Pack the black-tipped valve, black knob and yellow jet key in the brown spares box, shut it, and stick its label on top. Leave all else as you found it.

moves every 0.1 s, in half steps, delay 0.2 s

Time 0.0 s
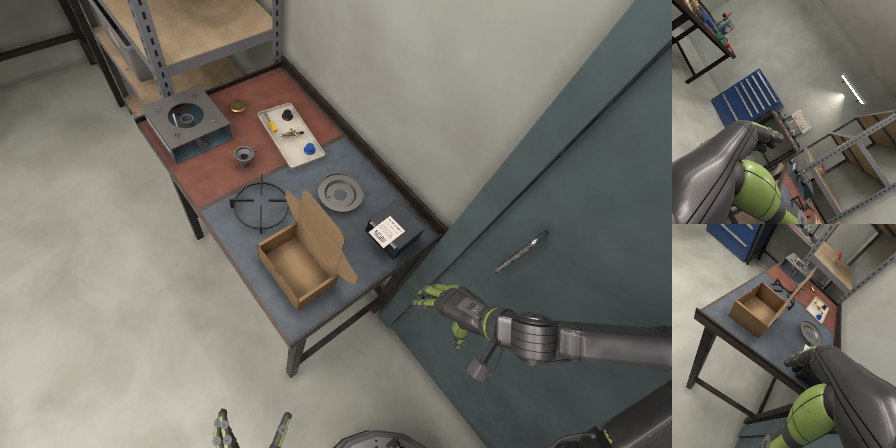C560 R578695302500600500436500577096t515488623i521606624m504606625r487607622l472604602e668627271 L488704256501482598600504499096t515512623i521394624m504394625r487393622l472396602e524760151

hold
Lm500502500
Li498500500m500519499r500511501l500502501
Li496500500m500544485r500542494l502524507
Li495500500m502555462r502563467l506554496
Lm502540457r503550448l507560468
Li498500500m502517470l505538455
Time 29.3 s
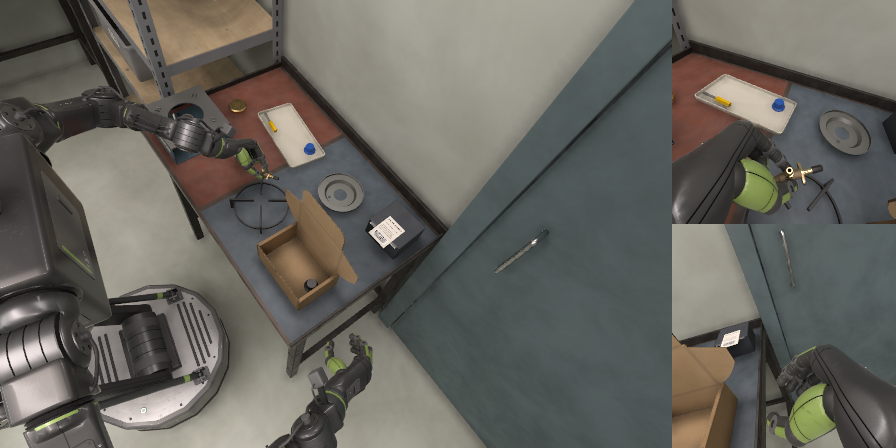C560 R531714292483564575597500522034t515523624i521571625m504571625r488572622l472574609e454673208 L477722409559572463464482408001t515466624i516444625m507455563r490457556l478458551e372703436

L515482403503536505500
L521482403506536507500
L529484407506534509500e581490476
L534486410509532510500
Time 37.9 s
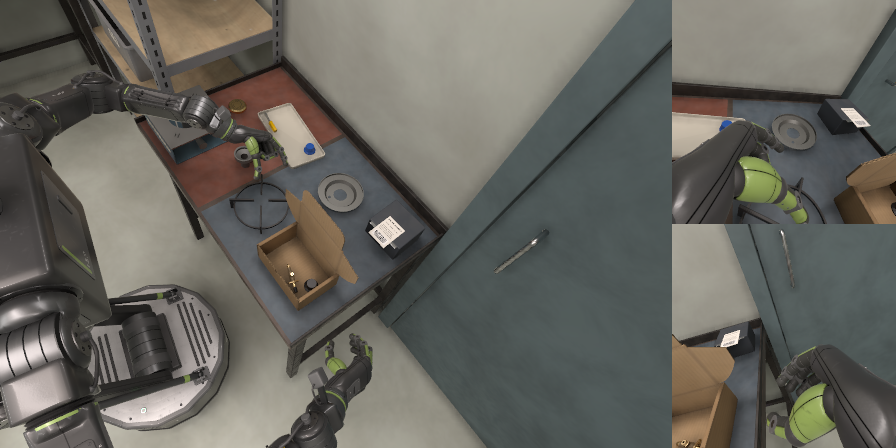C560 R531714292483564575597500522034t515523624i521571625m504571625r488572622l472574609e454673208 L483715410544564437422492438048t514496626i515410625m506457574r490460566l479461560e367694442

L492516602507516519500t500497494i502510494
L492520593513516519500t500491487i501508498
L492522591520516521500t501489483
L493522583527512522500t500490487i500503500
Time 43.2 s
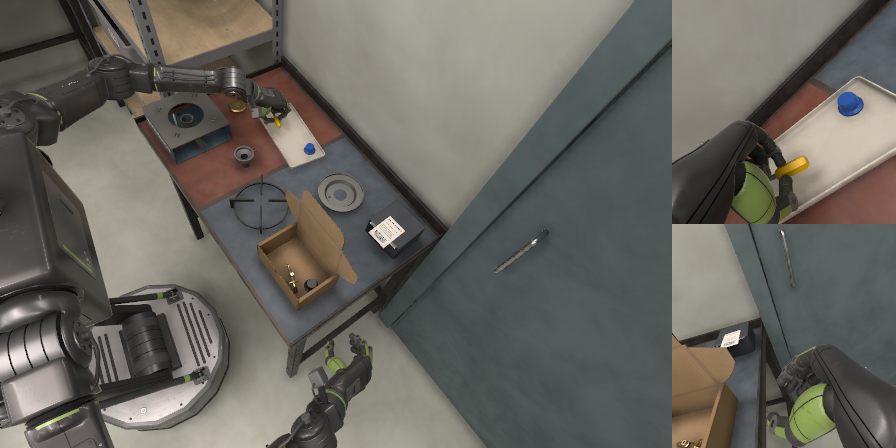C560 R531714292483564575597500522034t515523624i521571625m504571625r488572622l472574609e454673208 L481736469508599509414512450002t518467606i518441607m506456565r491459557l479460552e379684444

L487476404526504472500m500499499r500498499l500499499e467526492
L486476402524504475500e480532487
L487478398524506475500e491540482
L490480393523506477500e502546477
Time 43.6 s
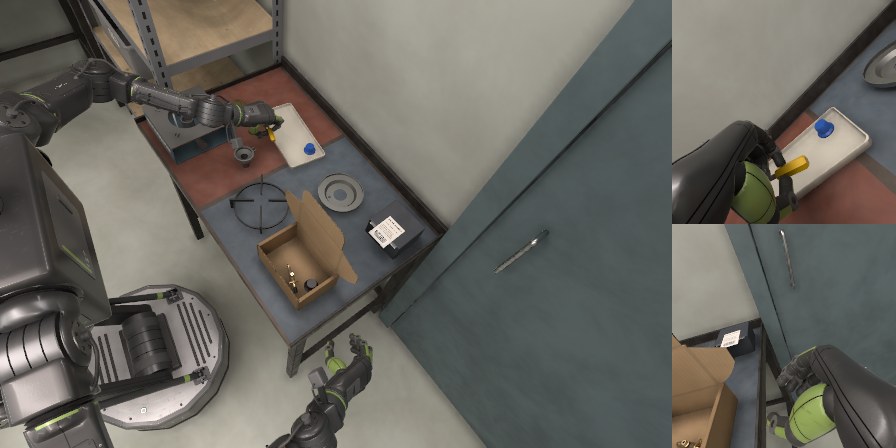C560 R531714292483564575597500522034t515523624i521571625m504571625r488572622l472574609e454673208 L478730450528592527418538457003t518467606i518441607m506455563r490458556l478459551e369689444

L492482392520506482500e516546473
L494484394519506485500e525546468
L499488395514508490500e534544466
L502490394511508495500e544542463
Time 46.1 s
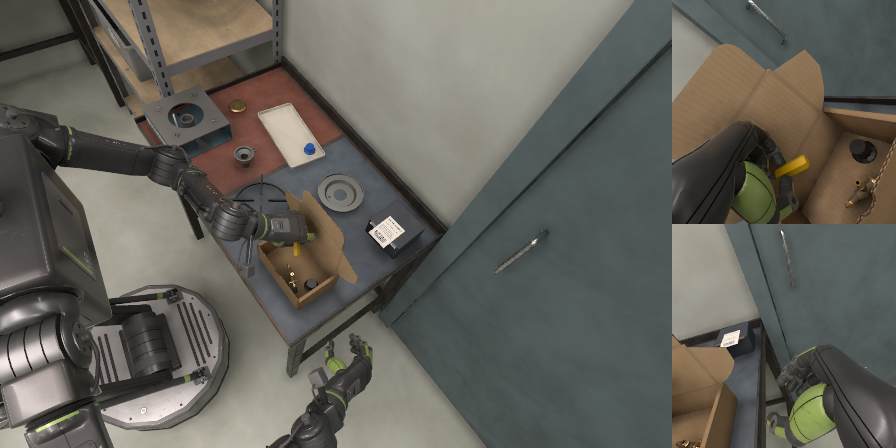C560 R531714292483564575597500522034t515523624i521571625m504571625r488572622l472574609e454673208 L503721356521596521404524485003t518467606i518441607m506455562r490457556l478458551e420705396

L498568501
L496568499
L496556501e487512499
L499540502e492506500
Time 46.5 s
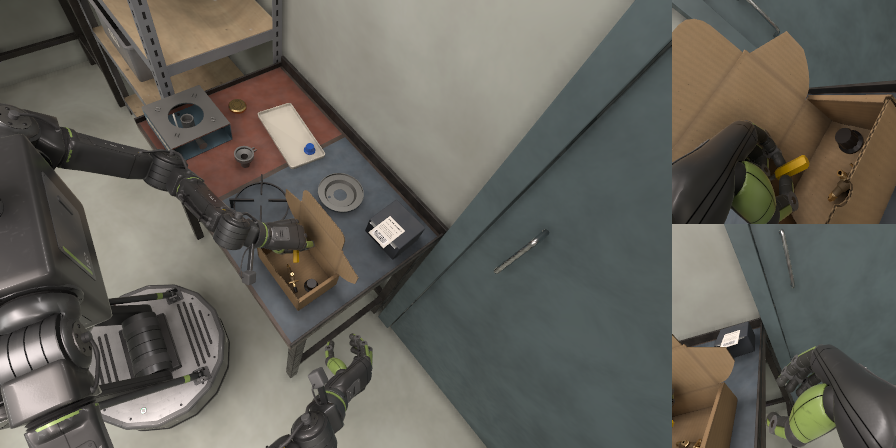C560 R531714292483564575597500522034t515523624i521571625m504571625r488572622l472574609e454673208 L504732355521596521404524485003t518467606i518441607m506455562r490457556l478458551e416710395

L498528501
L498522499
L498516501t500495497i501503499
L496508501t500498499i500501500
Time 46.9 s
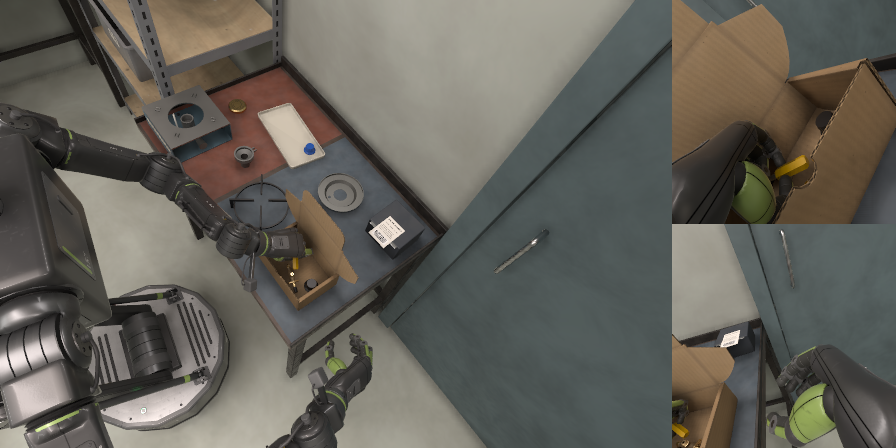C560 R531714292483564575597500522034t515523624i521571625m504571625r488572622l472574609e454673208 L503743355521596521404524485003t518467606i518441607m506455562r490457556l478458551e414713395

Lt500501500i500499500
Lt500504501i499497500
Lt500505500i500496499
Lm500500501
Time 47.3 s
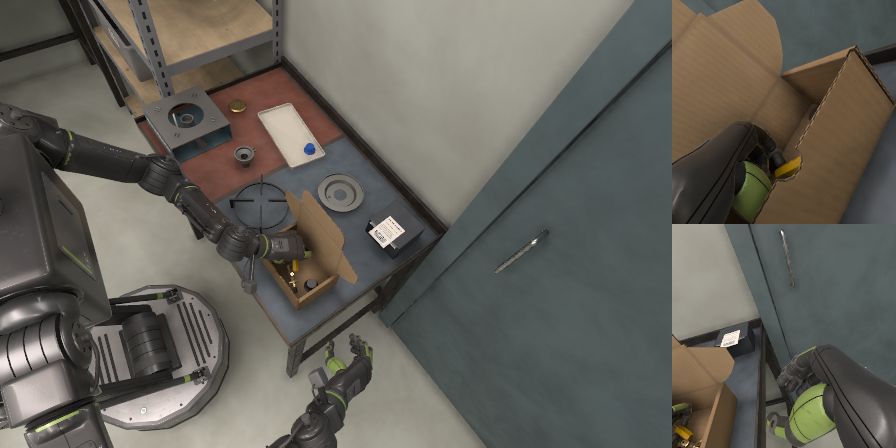C560 R531714292483564575597500522034t515523624i521571625m504571625r488572622l472574609e454673208 L503745355521595521404525485004t518467606i518440608m506455562r490457556l478458551e413713395

Lt500501500m500501505r500501502l500501501
Li500499501m500501506r500502506l501502505
Lm500500506r500501504l500502504
Lm500500506r500503504l501501506
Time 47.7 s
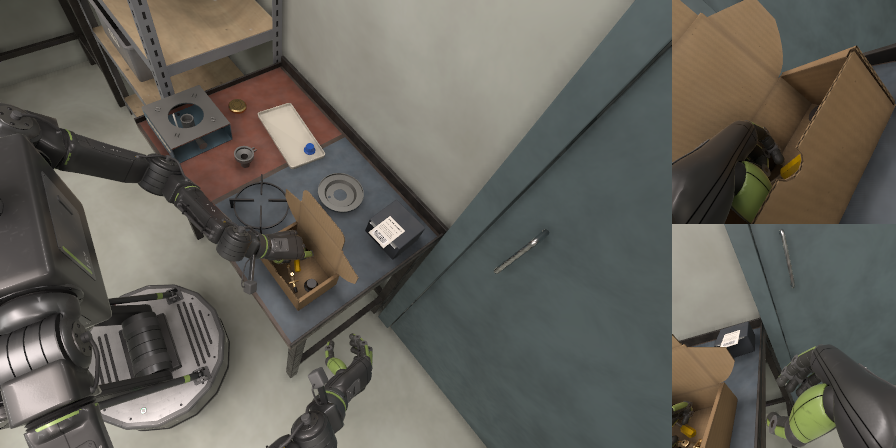C560 R531714292483564575597500522034t515523624i521571625m504571625r488572622l472574609e454673208 L503745355521595521404524485011t518472606i518436607m506455564r490457556l478458551e413713395

Lm500501505r500502504
Lm500501504l501500504
Ll500500502
L498496501r500499502
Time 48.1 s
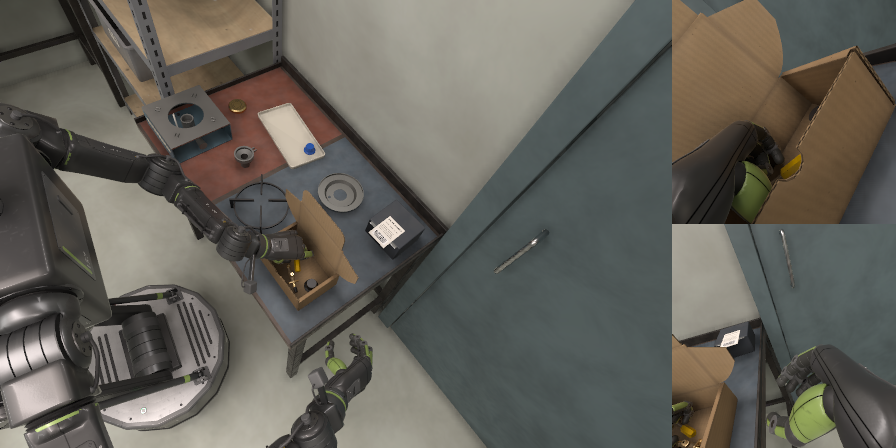C560 R531714292483564575597500522034t515523624i521571625m504571625r488572622l472574609e454673208 L503745355521595521404524485010t518471607i518435608m506456571r490460562l479461557e413713395

L498480501
L498462501
L496440501
L493424504497502497500
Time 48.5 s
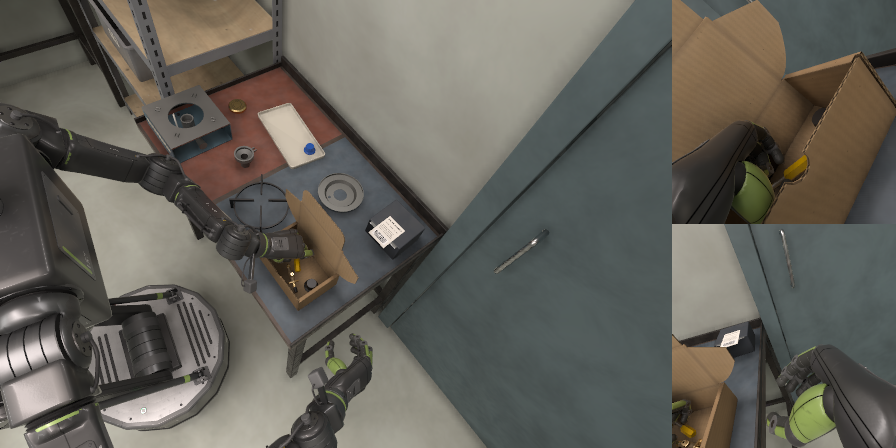C560 R531714292483564575597500522034t515523624i521571625m504571625r488572622l472574609e454673208 L503743355521596521404524485010t518471607i518435608m506457574r490460566l479461559e413713395

L480418510489502489500e498488530
L467422517482500480500
L460434521479500477500
L459446526477500475500
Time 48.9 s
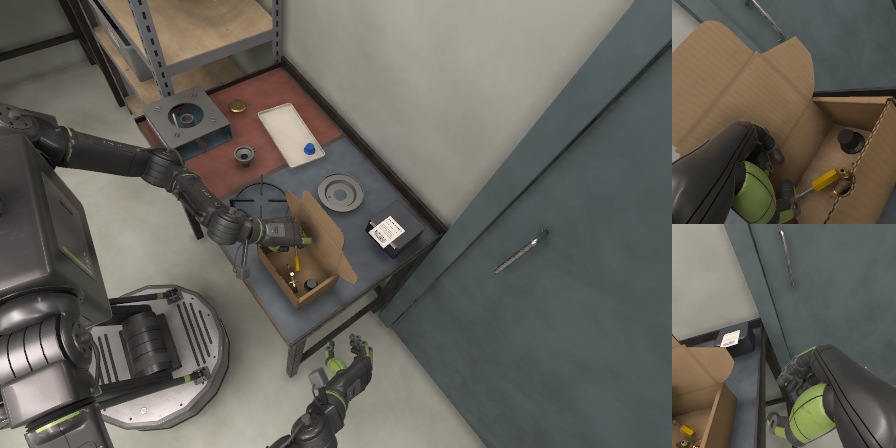C560 R531714292483564575597500522034t515523624i521571625m504571625r488572622l472574609e454673208 L501727356527595515406529484010t518471607i518435608m506457574r490460566l479461559e414710399

L464454528475502476500
L468456536475502476500
L470456543473500476500
L472458551473498478500e439504543
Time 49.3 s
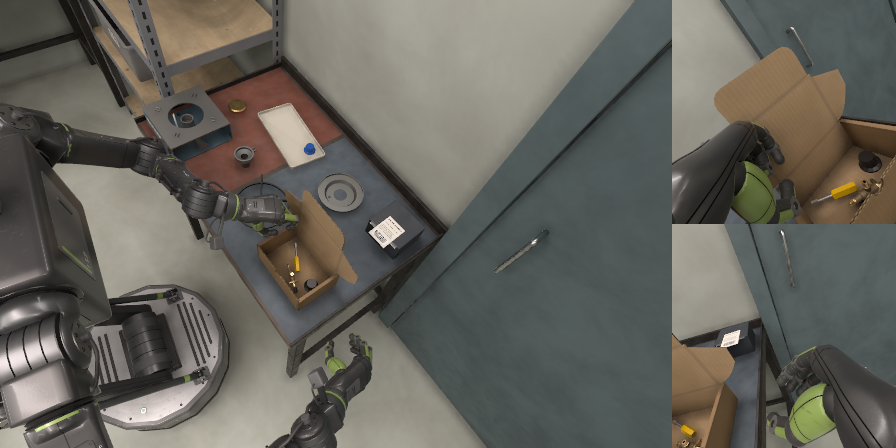C560 R531714292483564575597500522034t515523624i521571625m504571625r488572622l472574609e454673208 L494715361544590498412543478010t518471607i518435608m506457574r490460566l479461559e404714408

L475458563472498481500e438496548
L478456572469498484500e438492546
L477458583468498488500e436484548
L476460589467496494500e440472554
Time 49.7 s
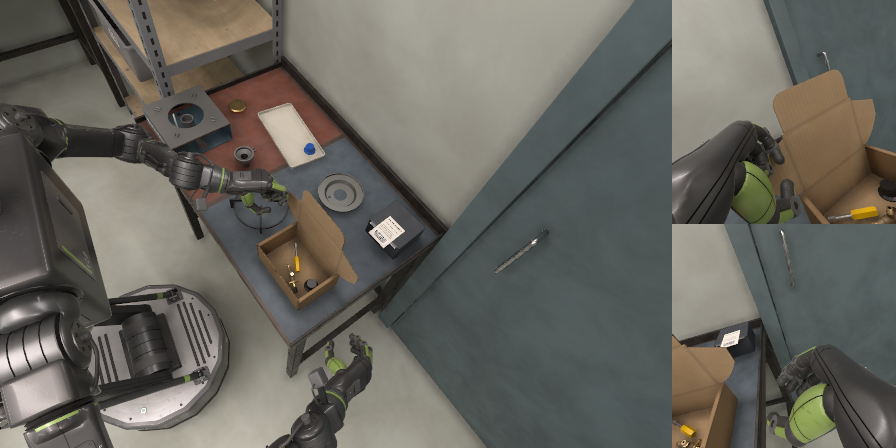C560 R531714292483564575597500522034t515523624i521571625m504571625r488572622l472574609e454673208 L489705373558579480420550467010t518471607i518435608m506457574r490460566l479461559e390715418

L476464596470496504500
L477468597474498511500
L479472599479498520500
L479476597480498526500
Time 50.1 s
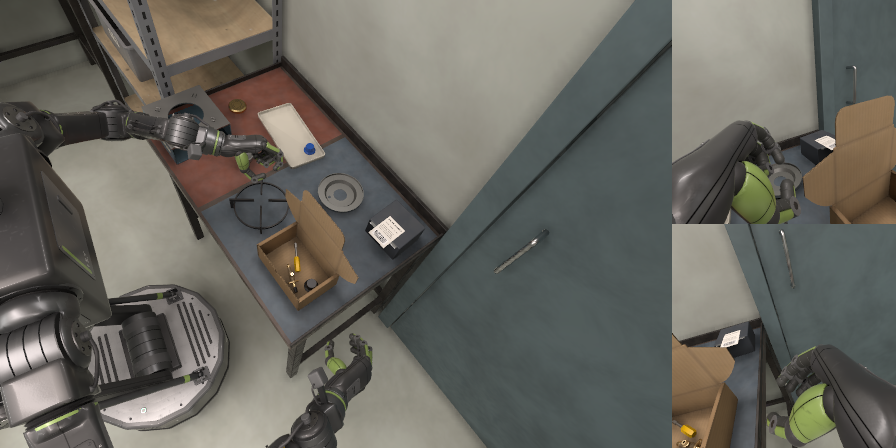C560 R531714292483564575597500522034t515523624i521571625m504571625r488572622l472574609e454673208 L485697393559572464421541454010t518471607i518435608m506457574r490460566l479461559e377709430

L480480586484500527500
L482482573488502526500
L487486553493500521500
L490490534495500514500
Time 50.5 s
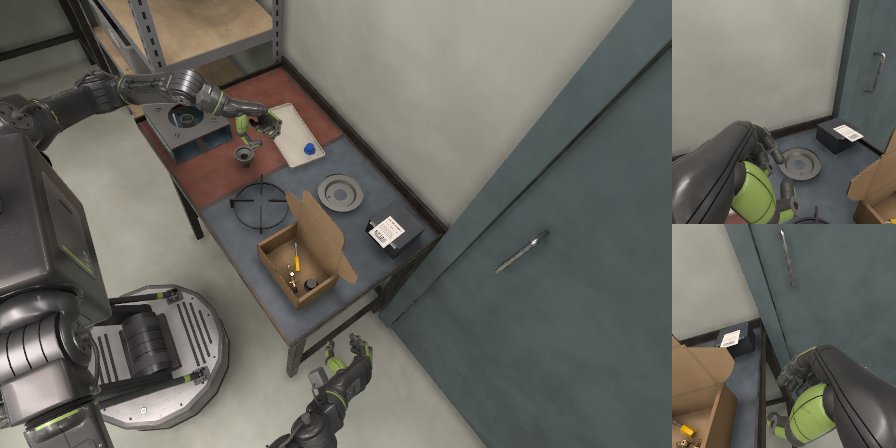C560 R531714292483564575598500522034t515523624i521571625m504571625r488572622l472574609e454673208 L480693412545577454416519449010t518471607i518435608m506457574r490460566l479461559e371695441

L494496516
hold
hold
hold
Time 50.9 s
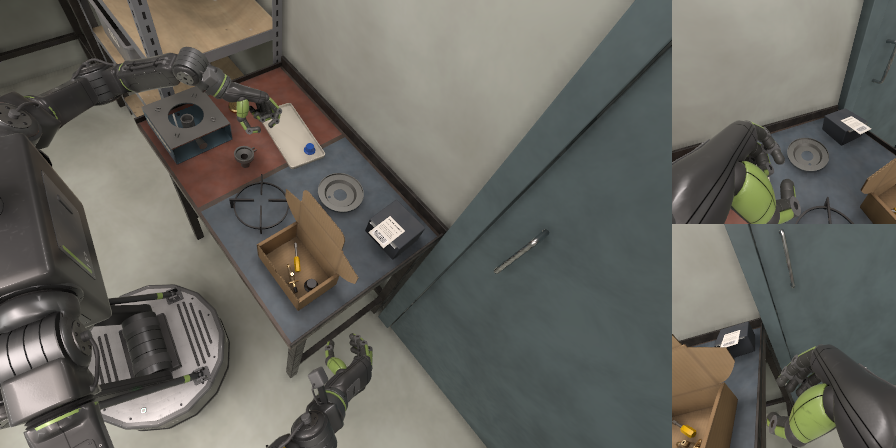C560 R531714292483564575597500522034t515523624i521571625m504571625r488572622l472574609e454673208 L479691419539579452415511449010t518471607i518435608m506457574r490460566l479461559e371690443

hold
hold
L498500499
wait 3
Lt500501501i499498502m500500501
Lt500507509i498490511m499499512r500500503l500501501
Lt501520517i500475517m498489532r499498527l502503513
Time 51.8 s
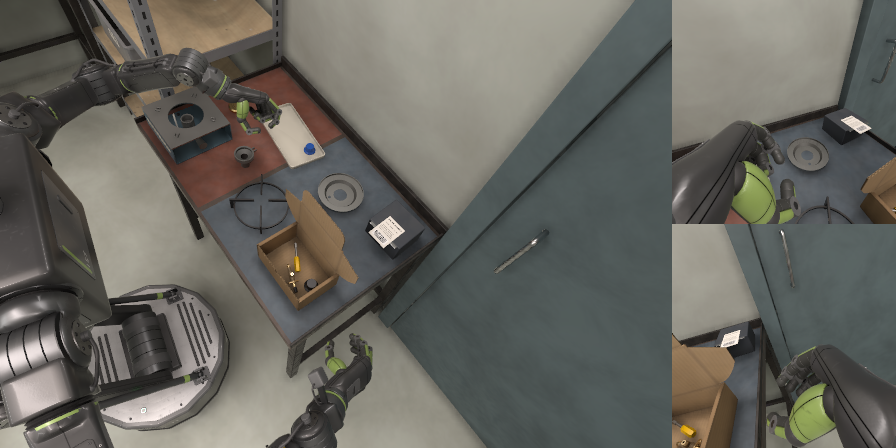C560 R531714292483564575597500522034t515523624i521571625m504571625r488572622l472574609e454673208 L479692418538579452415511449010t518471607i518435608m506457574r490460566l479461559e371690443

Lt499532515i502468513m498460546r496473551l499491538
Lt499528508i504472504m498441536r496440549l493458546
Lt498521500i504485499m500450517r498441526l491438528
Lt498510498m500478502r501467506l495447504
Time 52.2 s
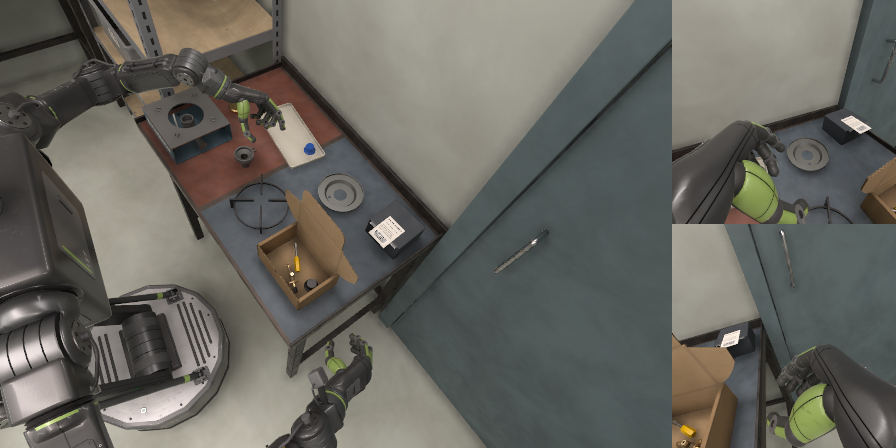C560 R531714292483564575597500522034t515523624i521571625m504571625r488572622l472574609e454673208 L479692418538579452415511449064t518497625i518404626m504433618r488448609l479460589e371690443

Lm500491499r501486498
Lr500492499l501490495
Lm500497500l500496498
B499495503
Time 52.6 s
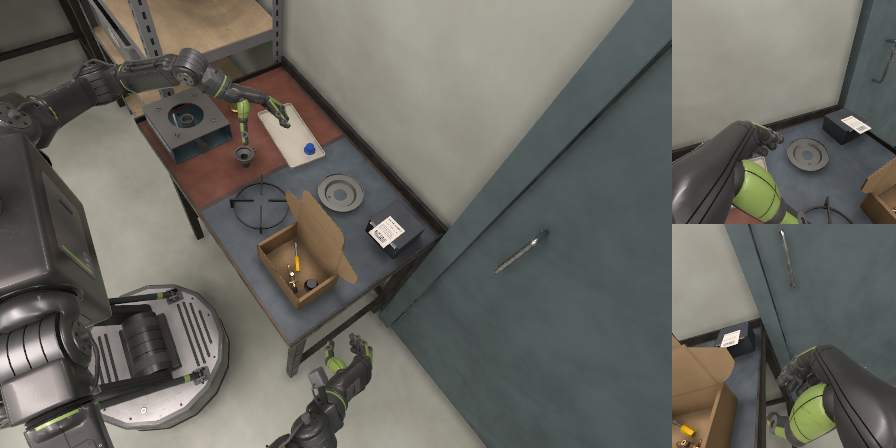C560 R531714292483564575597500522034t515523624i521571625m504571625r488572622l472574609e454673208 L479692418539579452415511449096t516512623i521396625m504395625r487398623l472398604e371690443

B496485507
B493473513
B490462518
B489454522
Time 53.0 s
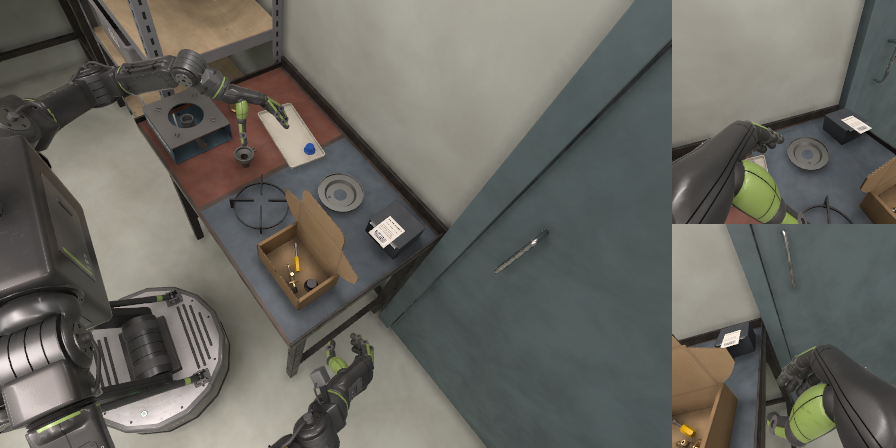C560 R532714292482565574597500524034t515523624i521571625m504571625r488572622l472574609e456673206 L478692417539578452415510448096t515512623i521396625m504394625r487393622l472395602e370690440

B487448524
B486444526
B486443527
B487445527
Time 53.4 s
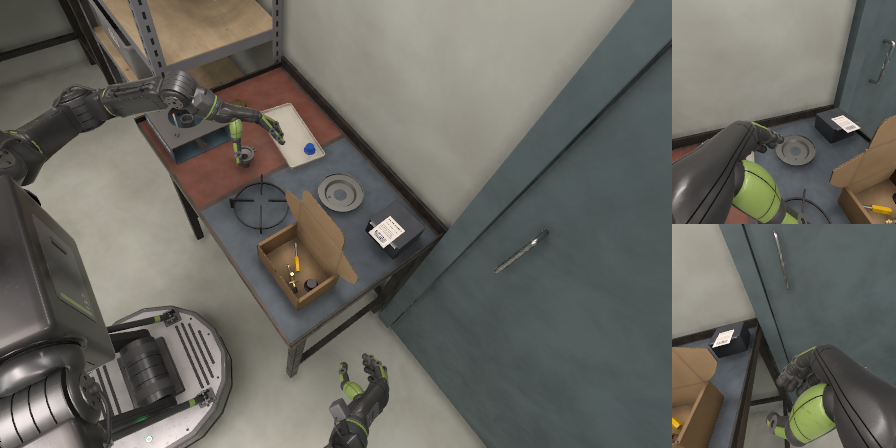C560 R540714280477564573595500530034t515523624i521571625m504571625r488572622l472574609e468673192 L477692401542579455419511442096t515512623i521396625m504394625r487393622l472395602e368690420

B488449524
B489455521
B491462518
B493472514
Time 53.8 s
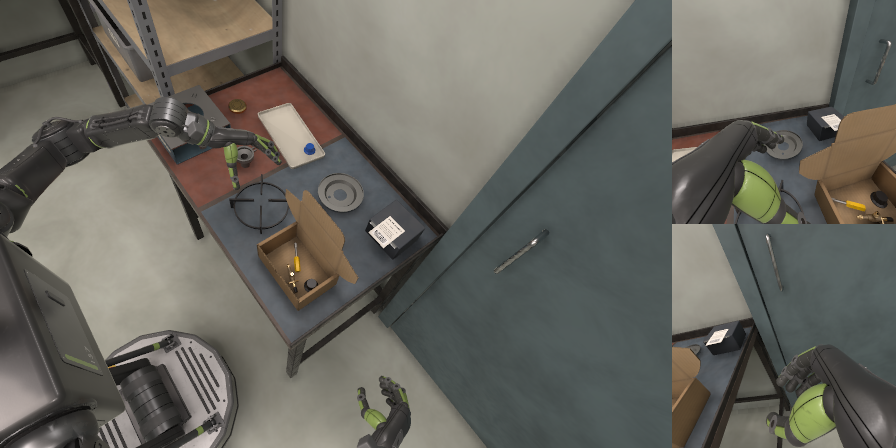C560 R549714269471564571593500538034t515523624i521571625m504571625r488572622l472574609e484673175 L477691385546579459424511436096t515512623i521396625m504394625r487393622l472395602e366690395

L495500505 B496484508
hold
hold
hold
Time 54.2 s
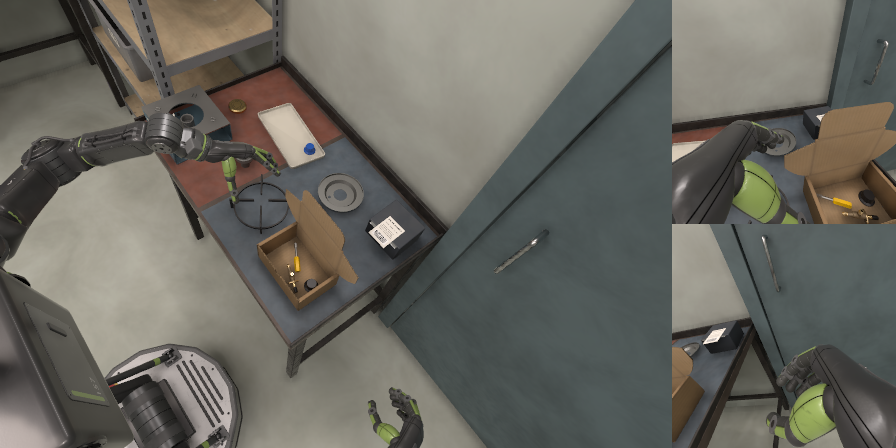C560 R553714264469564570591500541034t515523624i521571625m504571625r488572622l472574609e494673167 L477691378547579461426511433096t515512623i521396625m504394625r487393622l472395602e365690381

hold
hold
hold
hold
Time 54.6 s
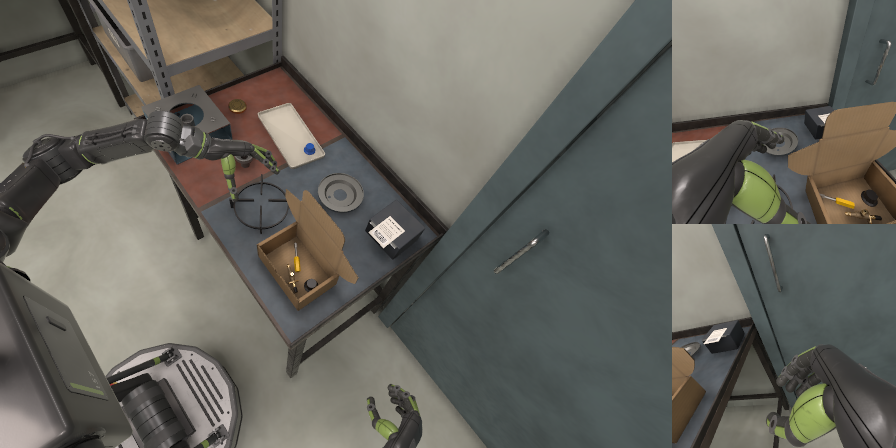C560 R552714266469564570591500541034t515523624i521571625m504571625r488572622l472574609e493673167 L476692379547579460426511433096t515512623i521396625m504394625r487393622l472395602e366690382

hold
hold
hold
hold
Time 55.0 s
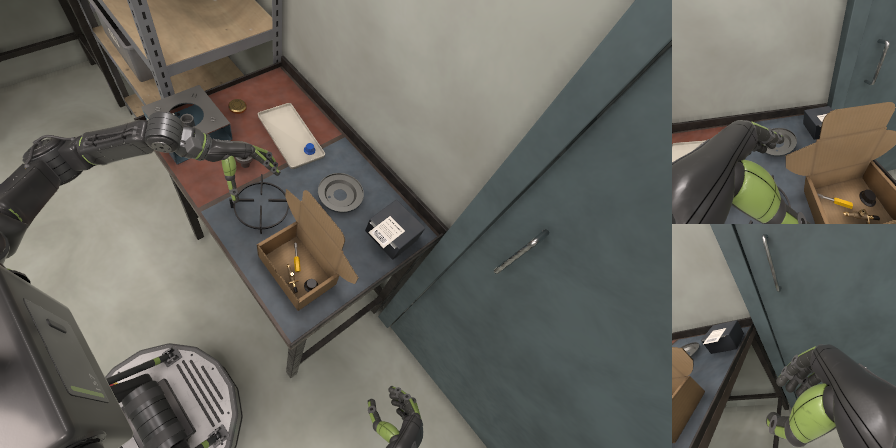C560 R553714265469564570591500541034t515523624i521571625m504571625r488572622l472574609e493673167 L477692378547579461426511433096t515512623i521396625m504394625r487393622l472395602e366690382

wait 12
R497494503502502501500
R498490507508504506500
R497486513511508511500
R497480519517512516500
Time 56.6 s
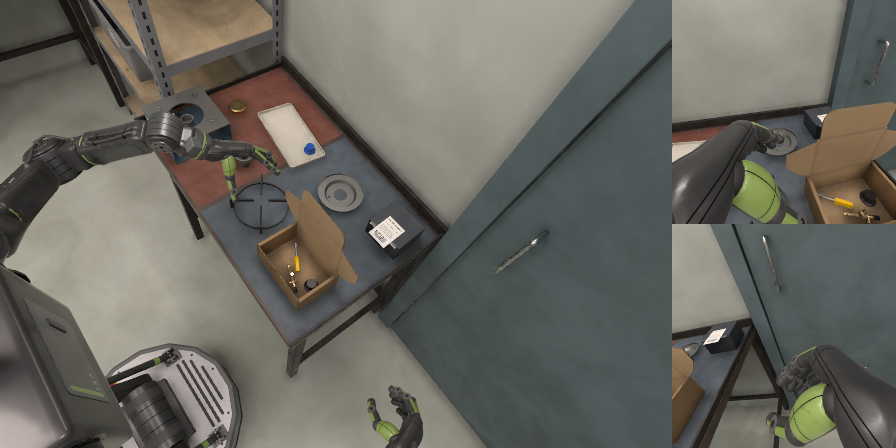C560 R553714265469564570591500541034t515523624i521571625m504571625r488572622l472574609e493673167 L477692379547579460426511433096t515512623i521396625m504394625r487393622l472395602e366690382

R498472523522514521500
R499468527526516526500
R500462531529518531500
R501458533535518536500
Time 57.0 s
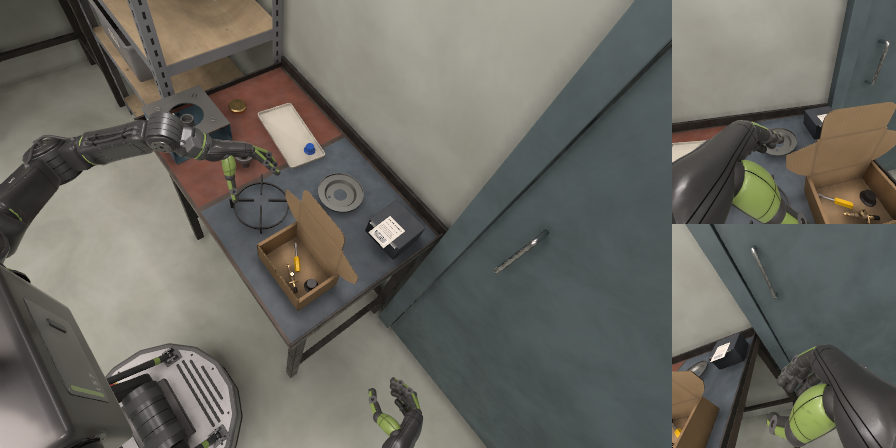C560 R553709270468550581594506533034t515523624i521571625m504571625r488572622l472574609e493675168 L477692379547579460426511433096t515512623i521396625m504394625r487393622l472395602e366690382

R501454533540520541500
R503448534544520548500
R507444533546520554500
R508444531549520559500
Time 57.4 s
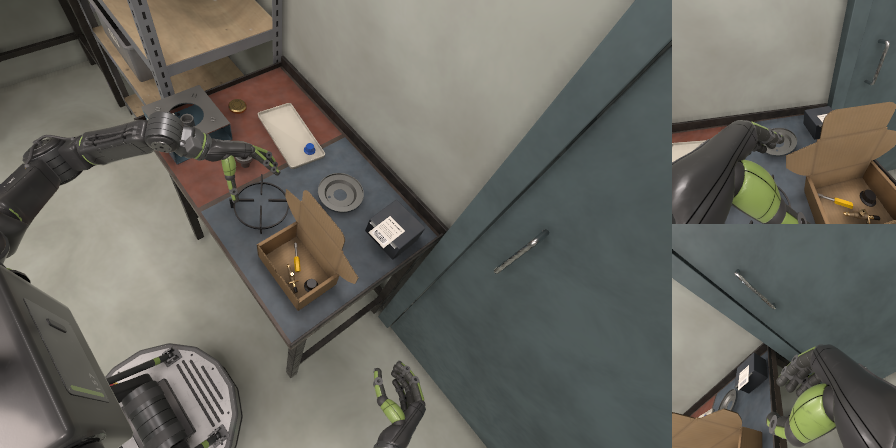C560 R554700277472519594594524523034t515523624i521571625m504571625r488572622l472574609e494680170 L477692379547579460426511433096t515512623i521396625m504394625r487393622l472395602e366690382

R509444527553518565500
R511446524556516568500
R513448524559512573500
R512452522562510576500
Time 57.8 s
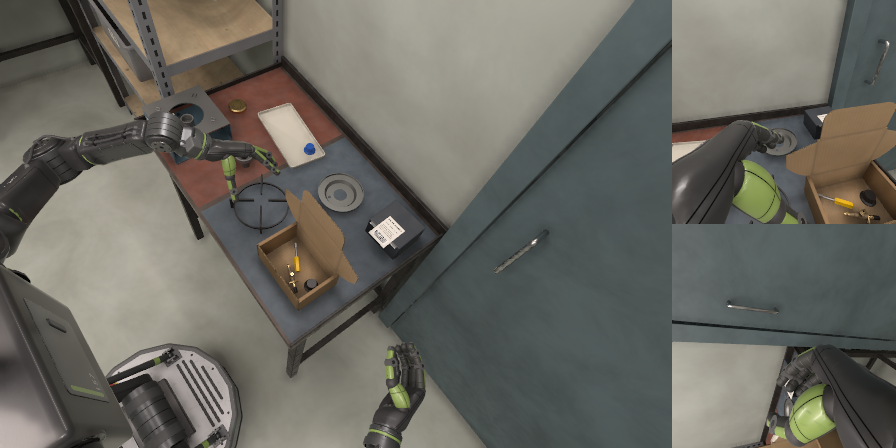C560 R557686284489472595580555525034t515523624i521571625m504571625r488572622l472574609e495685173 L477692379547579460426511433096t515512623i521396625m504394625r487393622l472395602e366690382

R513458519563506580500
R512464520562502585500
R508472521563500587500e509524533
R504480524565498586500e510524537
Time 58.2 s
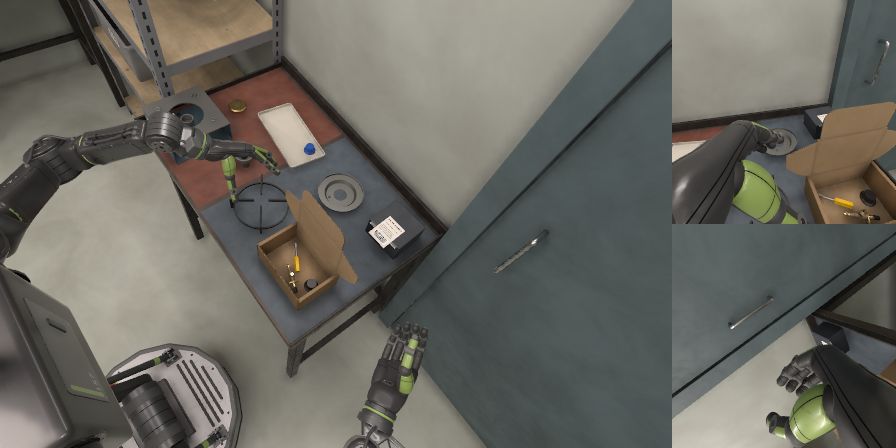C560 R562675288525434571545573552034t515523624i521571625m504571625r488572622l472574609e496692180 L477692379547579460426511433096t515512623i521396625m504394625r487393622l472395602e366690382

R501486527565494588500e511522541
R495490528566490590500e511520541
R495492526564488591500e510516537
R495490520567488594500e510510530
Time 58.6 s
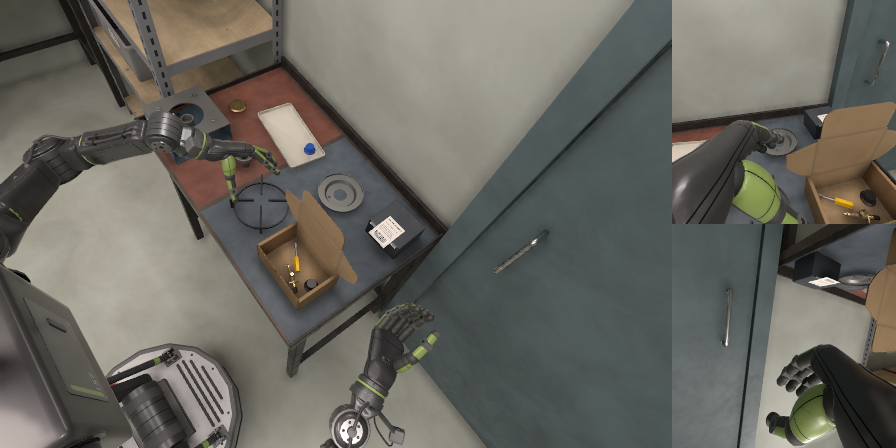C560 R565670292569438538500552586034t515523624i521571625m504571625r488572622l472574609e498697188 L477692379547579460426511433096t515512623i521396625m504394625r487393622l472395602e366690382

R495492512565488596500e509504525
R497512511562488599500e505506519
R501542512559492604500e501512520
R501570512554496610500e497516519
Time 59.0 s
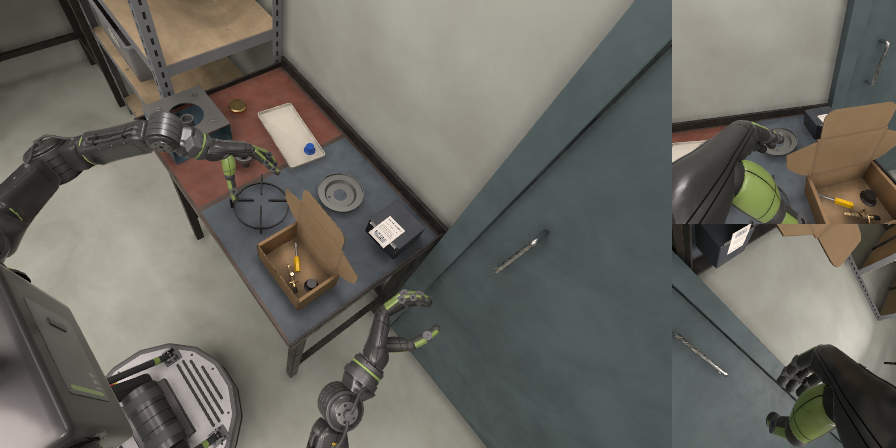C560 R566671296596483523476493597034t515523624i521571625m504571625r488572622l472574609e500700194 L477692379547579460426511433096t515512623i521396625m504394625r487393622l472395602e366690382

R495584514549500611500e493520519
R485584514546504608500e493520519
R476576517543506604500e492518517
R468564519539506599500e494516516
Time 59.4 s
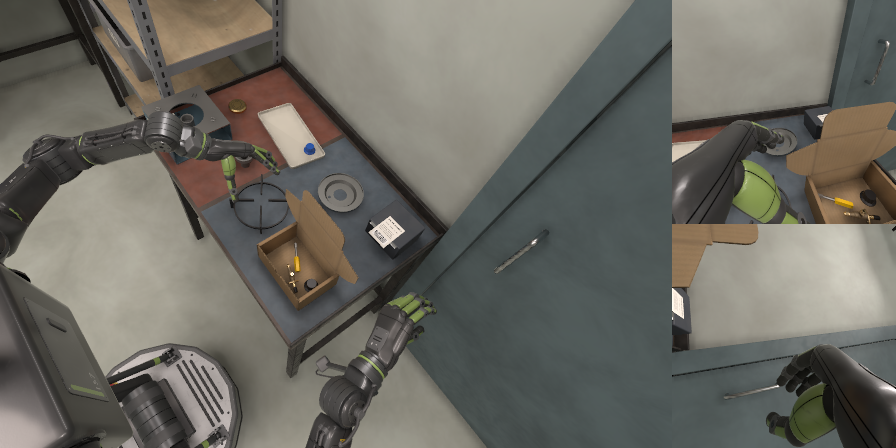C560 R566685299586541530497445584034t515523624i521571625m504571625r488572622l472574609e500703198 L477692379547579460426511433096t515512623i521396625m504394625r487393622l472395602e366690382

R463552518535508592500e494516516
R461546517531510585500e494516516
R463536516525510578500e493512514
R465530516522508573500e493510514
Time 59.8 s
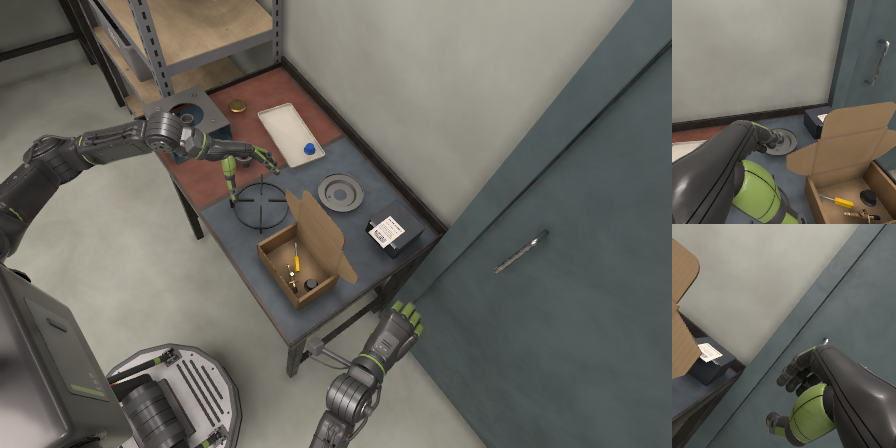C560 R557705305533580549555441559034t515523624i521571625m504571625r488572622l472574609e498707202 L477692379547579460426511433096t515512623i521396625m504394625r487393622l472395602e366690382

R466522513520508565500e495510512
R468518511516508558500e494510510
R471512508513506548500e496508509
R477506506510504539500e498506507
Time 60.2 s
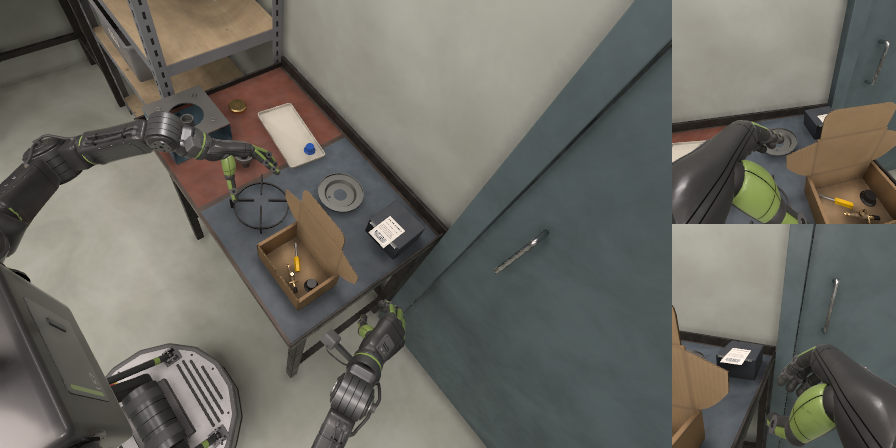C560 R548712309493577564585471545034t515523624i521571625m504571625r488572622l472574609e497709205 L477692379547579460426511433096t515512623i521396625m504394625r487393622l472395602e366690381

R483504505506504529500e498504507
R486502504504504522500e500502506
R492500502504502514500
hold
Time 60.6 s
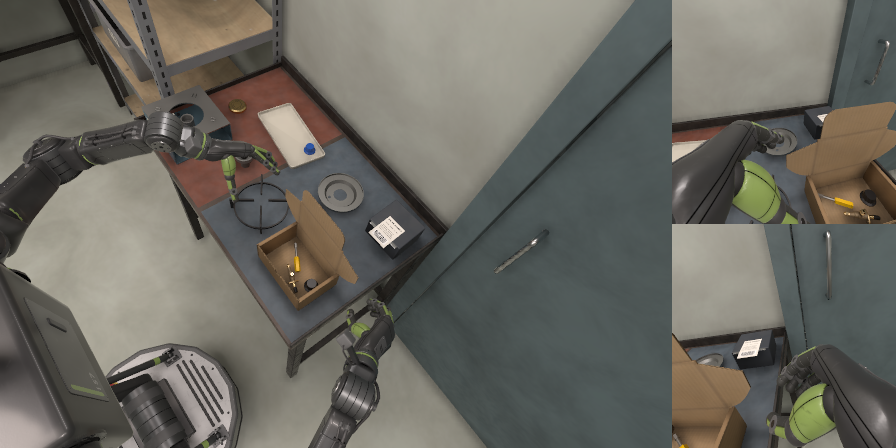C560 R542714311474566570592495539034t515523624i521571625m504571625r488572622l472574609e496711206 L477692379547579460426511433096t515512623i521396625m504394625r487393622l472395602e366690382

R498498499
hold
hold
hold
hold
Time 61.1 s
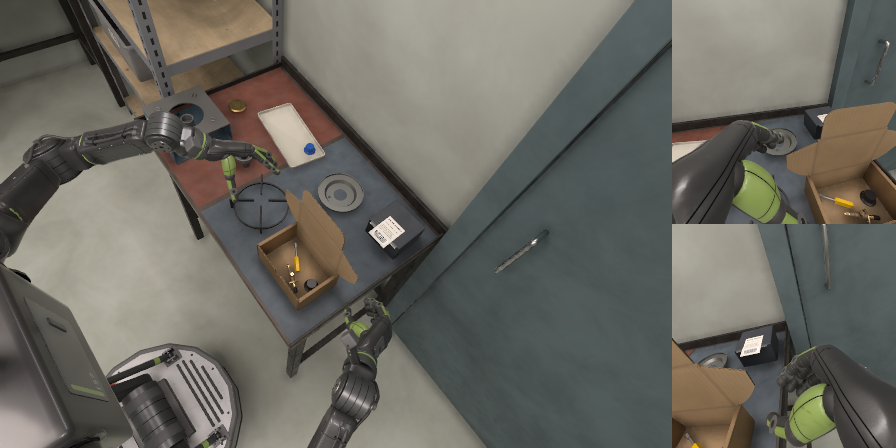C560 R541714311470563572592500538034t515523624i521571625m504571625r488572622l472574609e496711206 L477692379547579460426511433096t515512623i521396625m504394625r487393622l472395602e366690382

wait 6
R505484509502494501500t500501500i500499500m500499500r500496500l500496500 L505508509495500497500t500488502i500507501m500507500r500507500l500505503
R514472521502488501500t501507499i500496499m500498499 L512520522490498492500t500484502i500512501m500512500r500512500l500509505
R524464537502484499500t500504500i500496500m500496500 L525536539480496489500t500486501m500511500l501509504
R529464546502482499500t500507499i500496500m500498500 L532548551476494488500t500490500i500506499m500512500r500510499l501510504
R513474542500486500500t500499500i500499500m500498500 L534552557475494490500t499491499i500507499m500512500r500511500l500508503
